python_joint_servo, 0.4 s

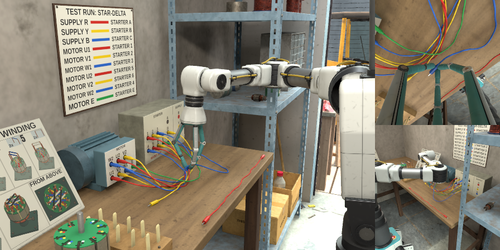R joints 93 49 -86 124 88 -87 -113, 532 -135 78, 4 8 -100, -99 -13 -5, 6, tips 0 -14 199, 6 3 197, -6 4 198. Torso joints 276. Base. Camera 74 900 533, 40 -88 -27, -91 -41 -1
arm.servo_j([1.629, 0.855, -1.509, 2.158, 1.542, -1.525, -1.975])
arm.gripper.move(0.006)
arm.move_thumb(0.000, -0.014, 0.199)
arm.move_index(0.006, 0.003, 0.197)
arm.move_middle(-0.006, 0.004, 0.198)
torso.move(0.276)
base.move(0.000, 0.000, 0.000)

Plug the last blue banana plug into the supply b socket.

arm.servo_j([1.645, 1.070, -1.496, 2.157, 1.531, -1.535, -2.159])
arm.gripper.move(0.000)
arm.move_thumb(0.000, 0.004, 0.192)
arm.move_index(0.004, -0.007, 0.194)
arm.move_middle(-0.004, -0.007, 0.195)
torso.move(0.275)
